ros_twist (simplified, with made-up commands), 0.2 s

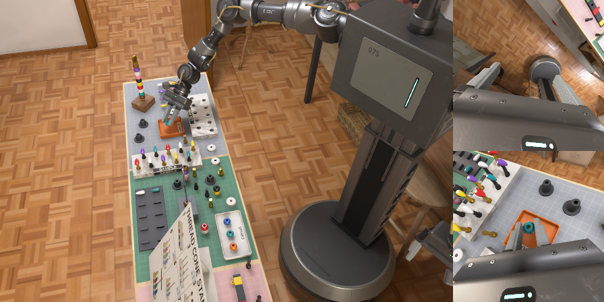R 484 -655 55, 69 16 -71, 23 -97 0, 24. L 484 402 403, 0 0 -100, 0 -100 0, 110. Camera 1032 405 1160, -42 -52 -74, -78 63 0

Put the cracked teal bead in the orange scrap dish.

right_twist: {linear: {x: -0.009, y: -0.022, z: -0.081}, angular: {x: 0.01, y: 0.00, z: -0.01}}
right_gripper: {position: 0.000}
left_twist: {linear: {x: 0.000, y: 0.000, z: 0.000}, angular: {x: 0.00, y: 0.00, z: 0.00}}
left_gripper: {position: 0.110}
